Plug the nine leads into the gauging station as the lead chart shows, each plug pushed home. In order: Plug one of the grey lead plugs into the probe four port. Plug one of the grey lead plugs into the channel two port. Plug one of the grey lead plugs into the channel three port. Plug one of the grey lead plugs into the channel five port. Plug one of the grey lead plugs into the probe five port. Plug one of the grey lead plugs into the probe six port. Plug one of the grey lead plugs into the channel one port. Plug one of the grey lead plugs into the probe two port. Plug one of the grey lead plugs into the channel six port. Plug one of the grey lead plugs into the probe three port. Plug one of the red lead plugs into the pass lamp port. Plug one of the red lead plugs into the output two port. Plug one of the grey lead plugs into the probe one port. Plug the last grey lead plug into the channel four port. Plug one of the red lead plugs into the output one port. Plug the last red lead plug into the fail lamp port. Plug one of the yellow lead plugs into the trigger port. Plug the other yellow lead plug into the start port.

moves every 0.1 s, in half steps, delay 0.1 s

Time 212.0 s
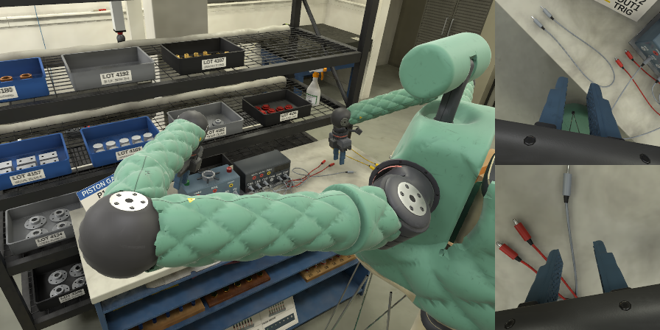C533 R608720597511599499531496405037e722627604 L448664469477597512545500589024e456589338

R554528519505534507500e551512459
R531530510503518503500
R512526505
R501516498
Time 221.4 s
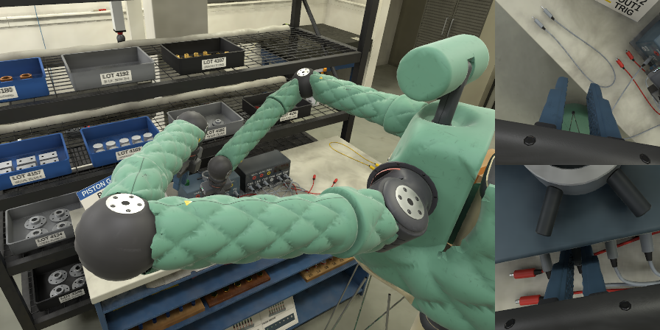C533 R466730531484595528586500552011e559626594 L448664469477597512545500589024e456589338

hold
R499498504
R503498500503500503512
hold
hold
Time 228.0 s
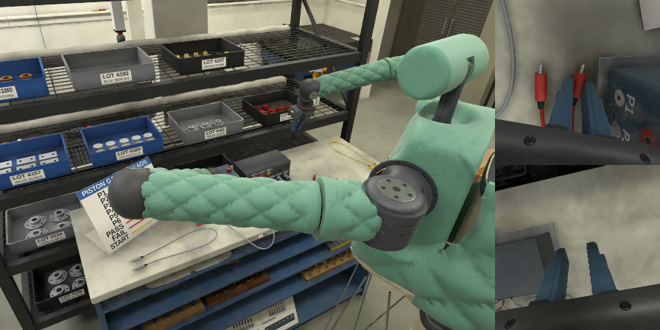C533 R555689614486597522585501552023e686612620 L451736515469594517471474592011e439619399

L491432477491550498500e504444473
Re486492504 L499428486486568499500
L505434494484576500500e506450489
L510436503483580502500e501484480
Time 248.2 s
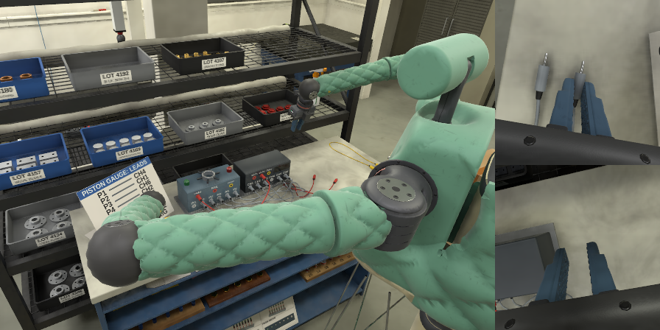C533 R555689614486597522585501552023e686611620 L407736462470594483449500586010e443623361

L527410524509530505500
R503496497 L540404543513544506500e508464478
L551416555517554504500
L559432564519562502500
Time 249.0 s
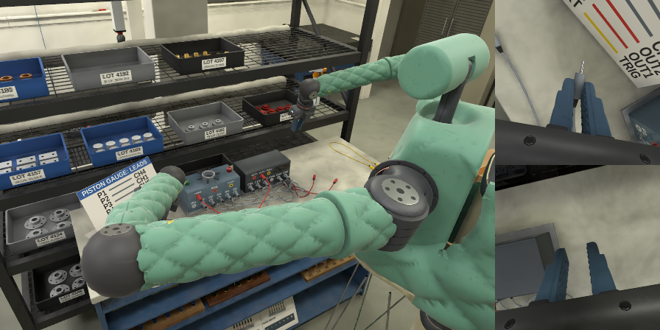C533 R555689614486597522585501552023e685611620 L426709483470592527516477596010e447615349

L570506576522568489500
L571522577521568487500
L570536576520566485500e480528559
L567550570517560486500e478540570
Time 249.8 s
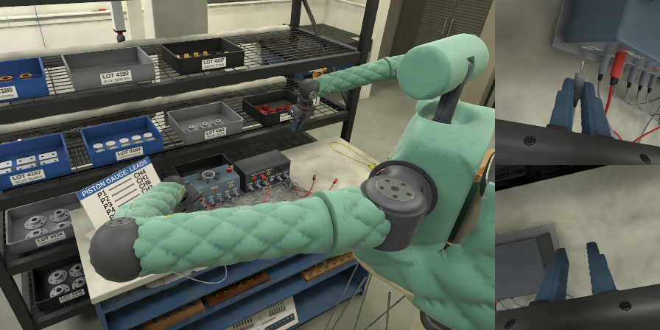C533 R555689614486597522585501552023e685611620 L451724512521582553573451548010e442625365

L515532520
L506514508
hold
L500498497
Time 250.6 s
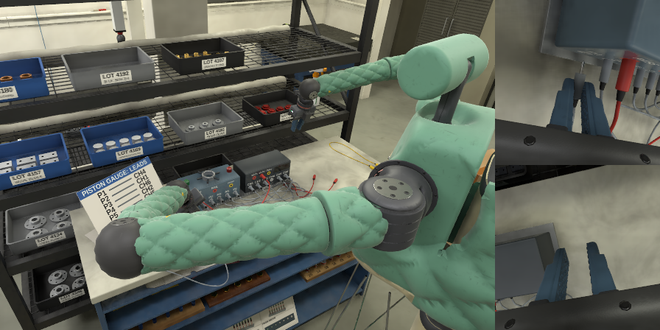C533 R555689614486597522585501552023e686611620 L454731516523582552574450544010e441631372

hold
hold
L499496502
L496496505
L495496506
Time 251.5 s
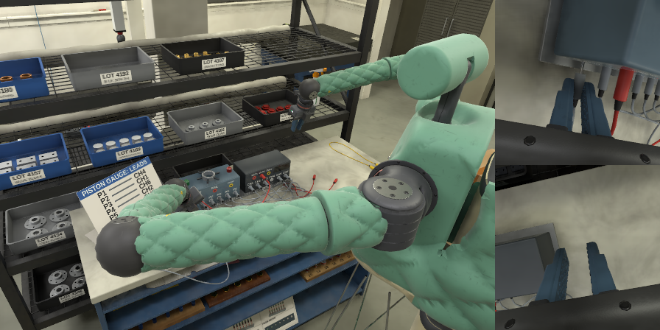C533 R555689614486597522585501552023e686611620 L452731518523582552574450545010e441632374

hold
hold
L495498506
L491498514
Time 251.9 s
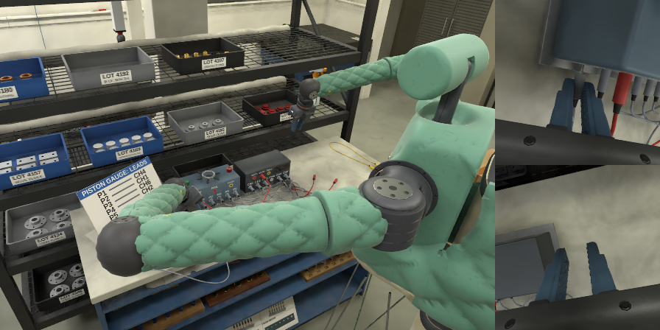C533 R555689614486597522585501552023e686611620 L452731519524582552574450544010e441632375

L489498517e497506526
L489496517e497504526
L490496515
hold
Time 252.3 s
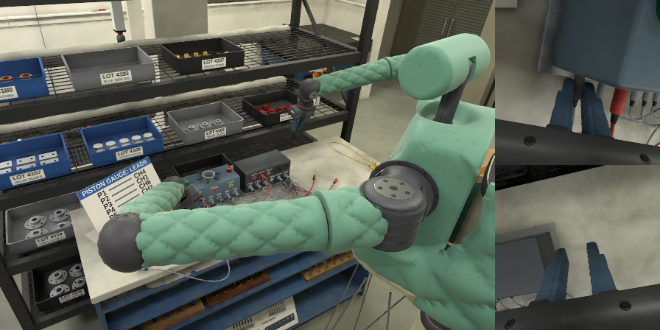C533 R555689613486597522585501552023e685611620 L451731521525582551574450545010e440632377

hold
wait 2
L497498503
L500498497504498501510
L501498496504498501508
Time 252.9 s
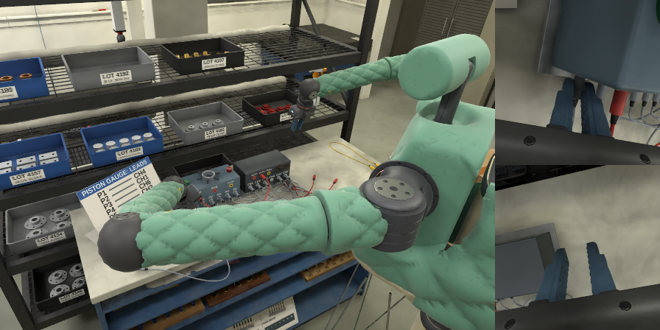C533 R555689614486597522585501552023e685611620 L451731521525582552574450544010e440632377

hold
hold
hold
hold
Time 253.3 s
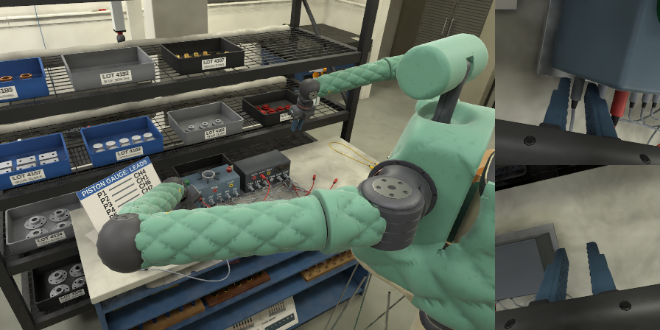C533 R555689614486597522585501552023e686611620 L451731521524582553574450544018e440632376

hold
hold
hold
L497480487
L490462474499500502500
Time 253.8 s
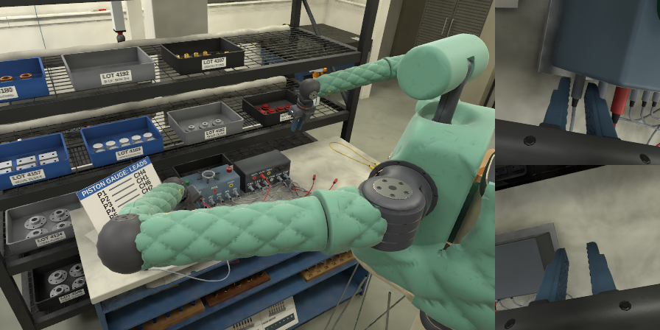C533 R555689614486597522585501552023e686611620 L451731520524581553574450544018e441632376

L480438452495494503500
Re483498504 L471426432491484505518e508446450
L459422412485474509500e514434436
L455432401480468509500e517436439
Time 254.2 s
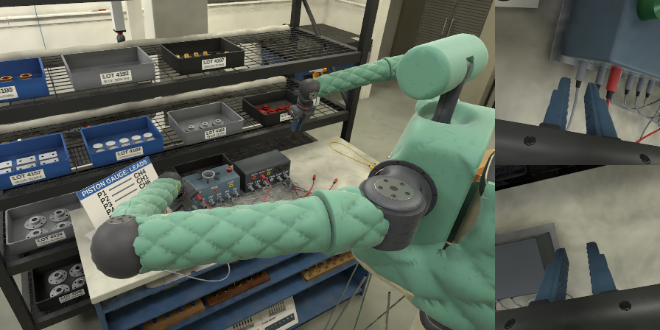C533 R555689614486597522585501552023e686611620 L447720512519584551573453550018e442625366

L450450391474462510500e519446443
L448464387471458510500e519452448
L446486386469456506500e517470457
L445496385466454503500e514480467
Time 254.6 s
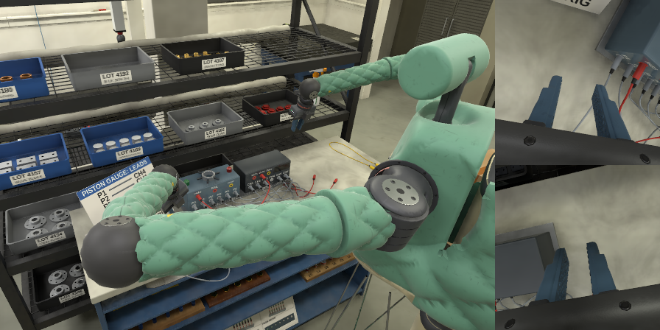C533 R555689614486597522585501552023e686611620 L437709491502592540560467573036e447613351

L446510386469454500500e510492475
L448522387470454499500e509514474
L450538391471458497500e506530477
L453554399473462496500
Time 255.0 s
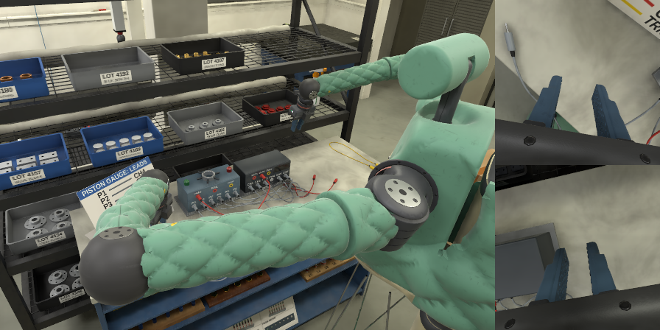C533 R555689614486597522585501552023e685611620 L426711469492598518533485593036e450611341

L464562421480472496500
L473562442485478496500
L489550470
L496536486496494499500
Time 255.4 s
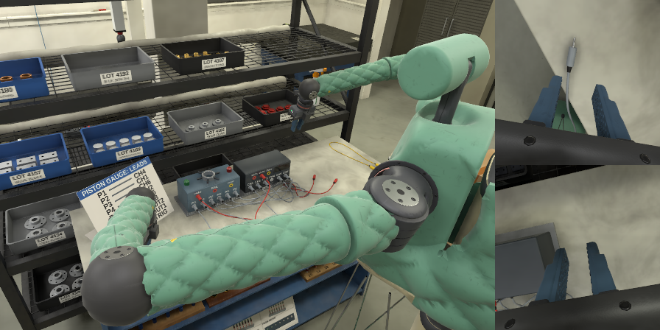C533 R555689613486597522585501552023e685611620 L418723452493600502512499599036e451616338

L501518496
hold
hold
hold
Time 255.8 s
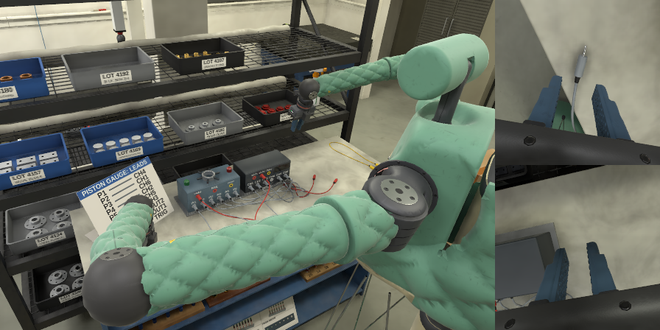C533 R555689613486597522585501552023e685611620 L417728450493600500509501600036e451618339

L500508500503502513488e496516507
Re486500504 L494520501504502527500e499528502
L493532499503502534500e497532503
L490532500503500534500
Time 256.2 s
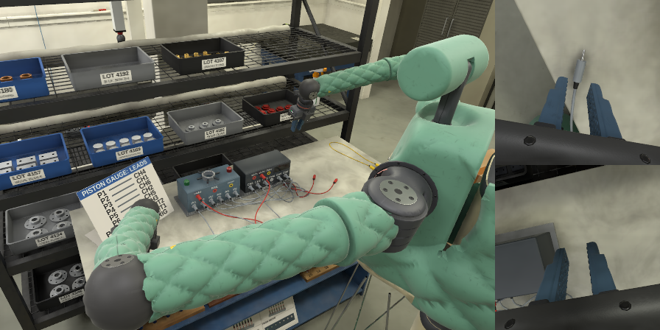C533 R555689614486597522585501552023e686612620 L416731451482598502510500600024e451621338

L492532501504502527500
L493520502503502518500
L497512500
L498506499
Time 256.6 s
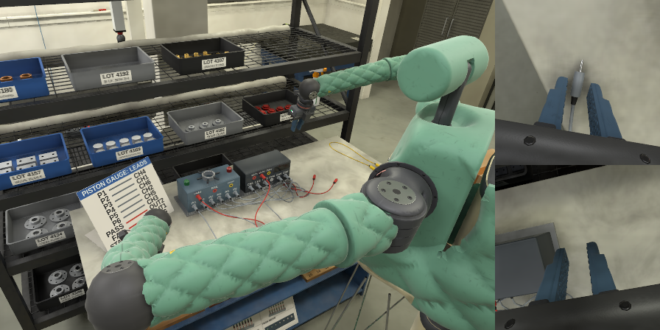C533 R555689614486597522585501552023e686612620 L414737451466594504511500599024e451625339

hold
hold
L501498498502498501476
hold
L501498498500500500500
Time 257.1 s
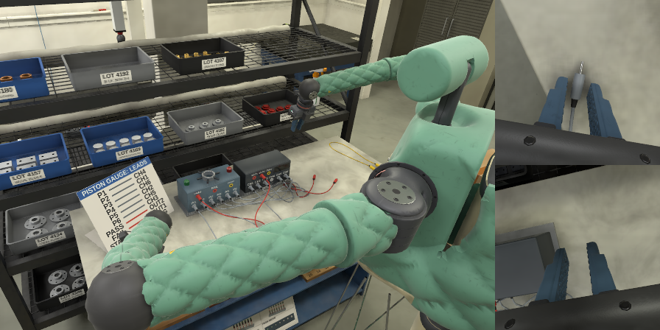C533 R555689613486597522585501552023e686612620 L414738451466594504510500599024e451625339

hold
hold
hold
L503478500
L507456504
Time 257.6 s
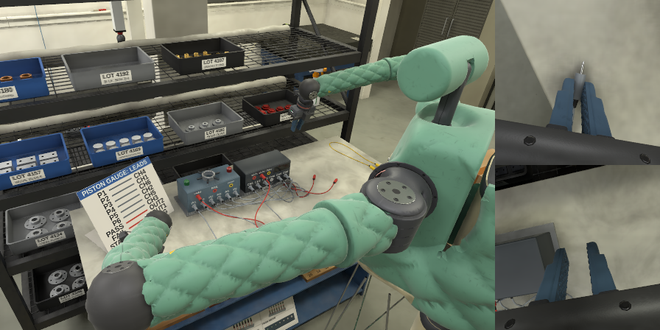C533 R555689614486597522585501552023e686612620 L414738451466594504510500599010e451625338

L528434520500504500500
L549426541500508500500e490472525
L573426563500512500500
L584432577500514500500
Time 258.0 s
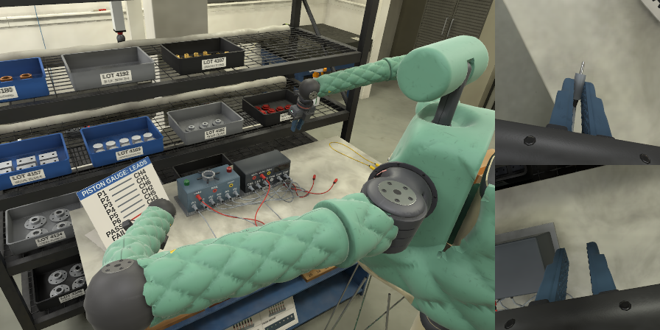C533 R555689613486597522585501552023e686612620 L419727455466594505513500599010e451622338

L596444584500518500500e473480574
L600450590500520500500e471480582
L599462587500522500500e472482588
L604468588498524499500e471488598
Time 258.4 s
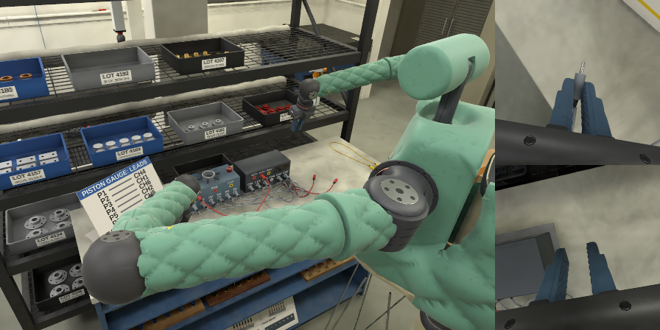C533 R555689614486597522585501552023e685611620 L437715472466594509525500597010e447616350

L604472591500524500500e472484609
L601480588501524498500e477488610
L604486591501526498500e480492618
L602488590500526500500e485496625
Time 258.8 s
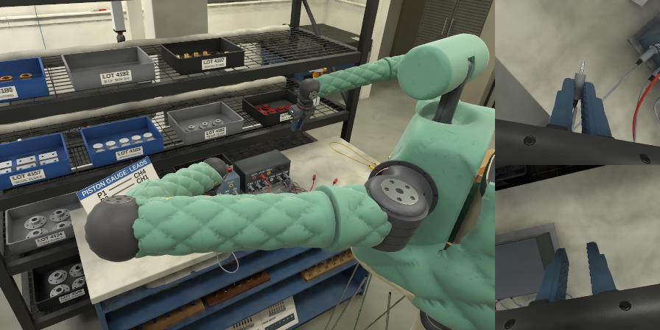C533 R555689614486597522585501552023e685611620 L458710490468594514540500591010e442613369

L602494587500526500500e490500626
L604496588501528498500e495504626
L601498588501528498500e503510629
L604502591501526498500e509512637
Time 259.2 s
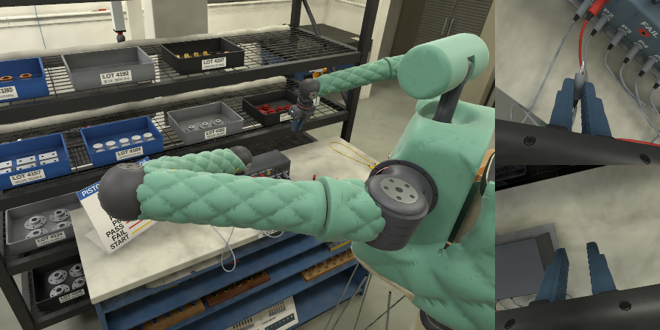C533 R555689614486597522585501552023e685611620 L479709509471594519557500582010e440612394

L604504591500526500500e515514639
L604508588500526500500e520518633
L604512588501524498500e529520635
L602516587501522498500e534520632
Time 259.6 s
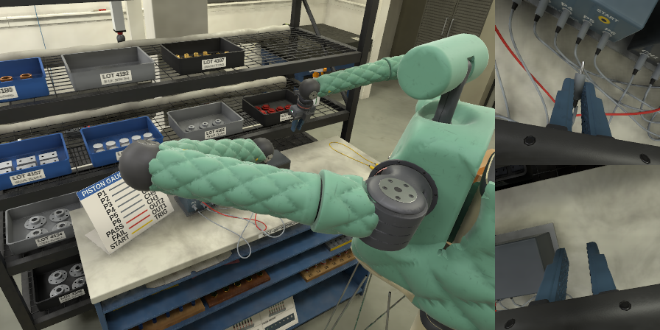C533 R555689614486597522585501552023e685611620 L500710528476594524571501570010e442613421

L602520590503522500500
L601528588503520500500
L592536583500516500500
L583544579500514500500
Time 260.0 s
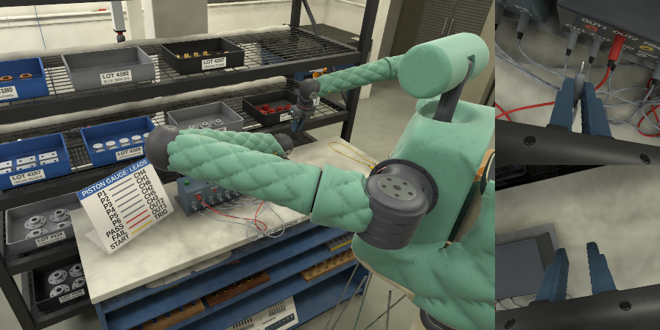C533 R555689614486597522585501552023e685611620 L521715547480594528581500559010e450618447

L559552564503510500500
L533554545503508500500
L510546526
L498532512
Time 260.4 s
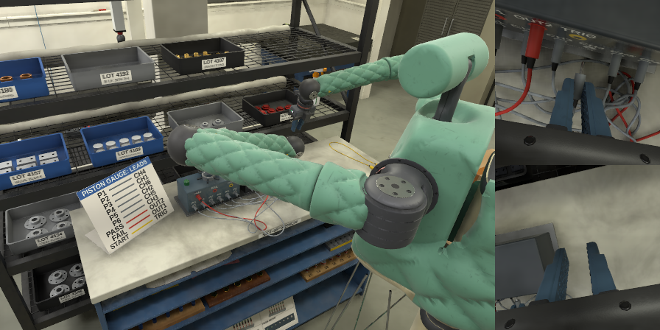C533 R555689614486597522585501552023e685611621 L534726561482594529585500552010e459627464

L497516503
hold
hold
hold
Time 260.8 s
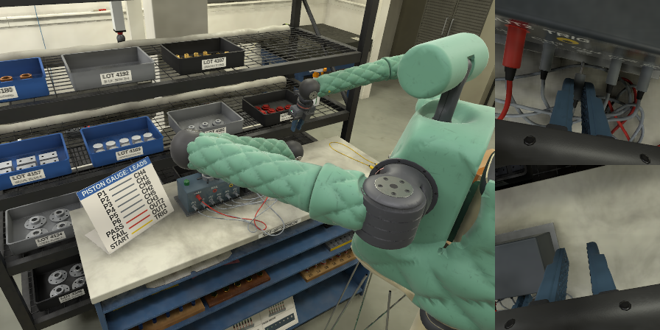C533 R555689614486597522585501552023e685611621 L533731563482594530586500552010e460630466

hold
hold
L498496496
hold
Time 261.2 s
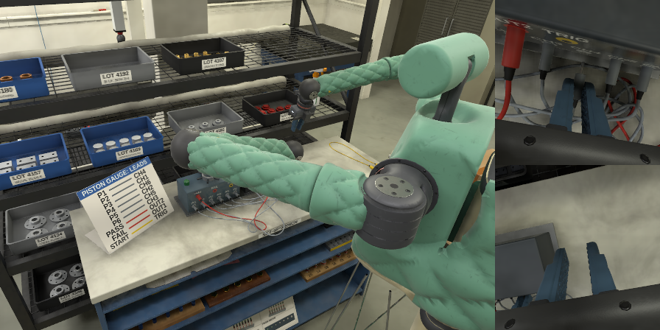C533 R555689614486597522585501552023e685611621 L533731563482594529586500552011e460630465

L499496494
hold
hold
hold
L497498503
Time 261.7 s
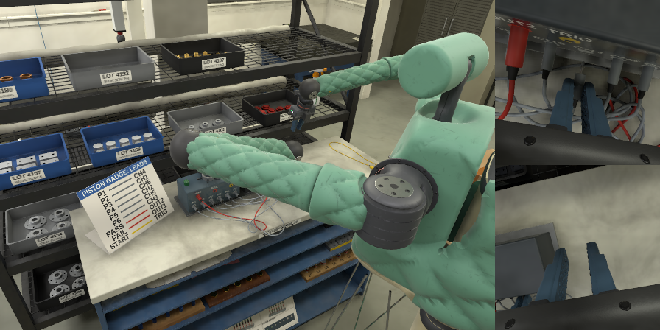C533 R555689614486597522585501552023e685611621 L533730563482594529586500552011e460630465

L495500509
L494500511
L494498508
L495496506
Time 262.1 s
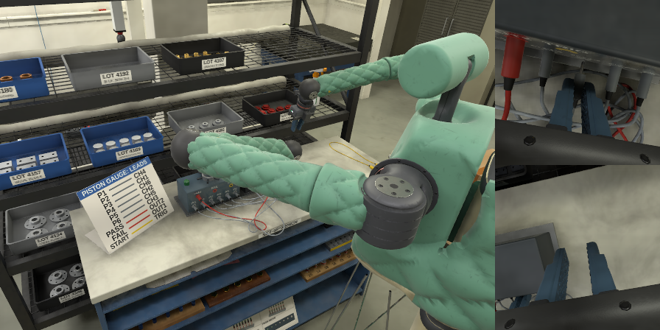C533 R555689614486597522585501552023e685611621 L532731565482594529586500552011e460630466

L495496506
hold
hold
hold
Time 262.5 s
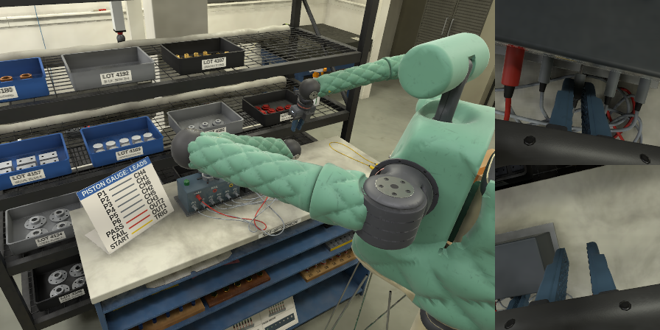C533 R555689614486597522585501552023e685611621 L531731566482594529586500552011e460630466

hold
L495498506
L491498514
L489498517
L489498517
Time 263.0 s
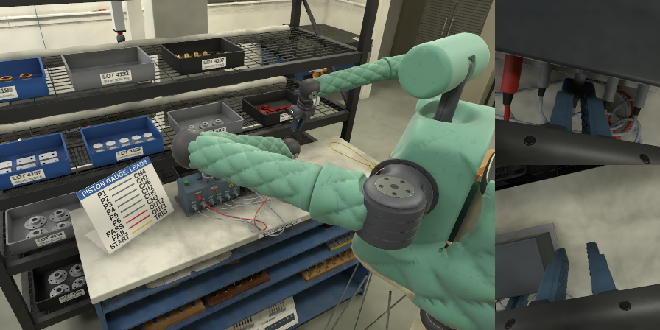C533 R555689614486597522585501552023e685611621 L531731567482594529585500552011e460630466

L489498517
hold
hold
hold
hold
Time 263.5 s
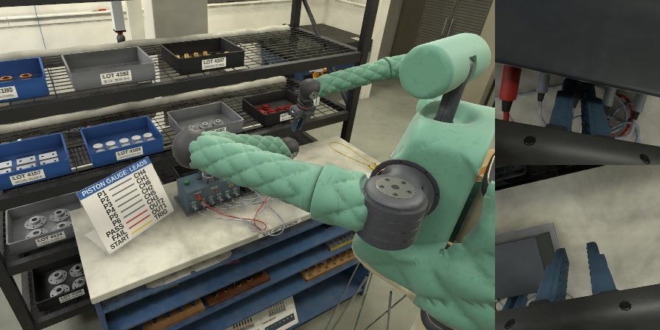C533 R555689614486597522585501552023e685611621 L530731568483594528586500552011e461630467

L497498503
L500498497504500501512
hold
hold
hold
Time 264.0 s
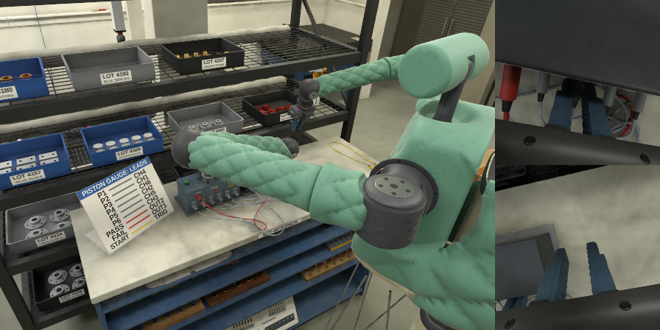C533 R555689614486597522585501552023e685611621 L530731569483594529586500551022e460630466

L504496495
hold
hold
hold
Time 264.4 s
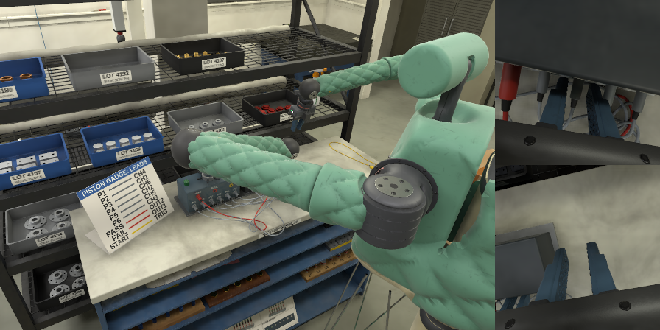C533 R555689614486597522585501552023e685611621 L530731568483594530586500552023e460630466

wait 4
L503498497
hold
hold
hold
R513488500 L504480493
R529478503 L509460486
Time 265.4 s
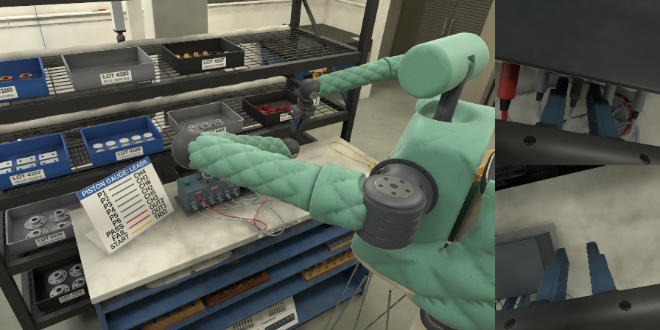C533 R555689614486597522585501552023e685611621 L530731568483594530586500552023e460630466

R552464509 L521434487497508500500
R571452512 L538418492494518498513
R588440518 L563416508491530495500
R597434520500500497500 L583426525487540494500
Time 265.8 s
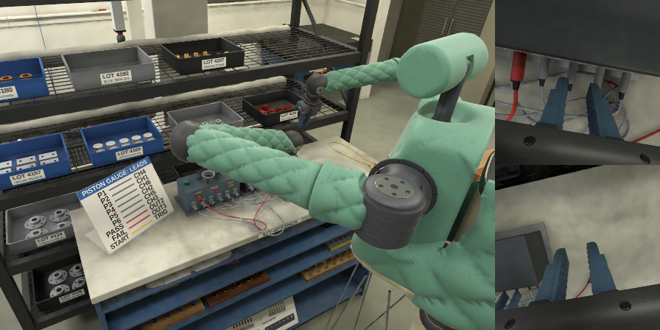C533 R566682616486596522585501552023e702615615 L536717567486595529590500544023e461620468

R596436522 L598450539484548494500
R587440520 L604472547483552496500
R570452516 L601500544481550498500
R555460512 L599516543483550499500
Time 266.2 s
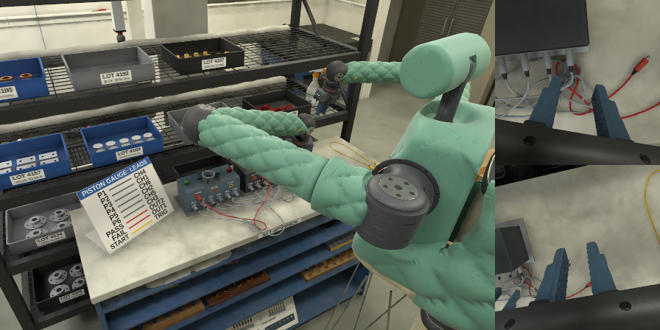C533 R583671621486597522585500552023e717622607 L553709574496598522599500516036e469617478

R539468506 L592540539484546500500
R527476502 L584556533487542500500
R513488497 L557562521492530501500
R505494497 L538560513493522502500
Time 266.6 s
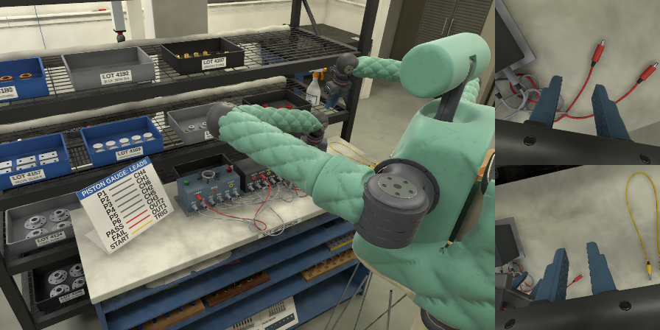C533 R592665623486597522585500552023e724626602 L572717583501599510599500484036e483623494

L519548505496512502500
L508532499
L503516497
hold
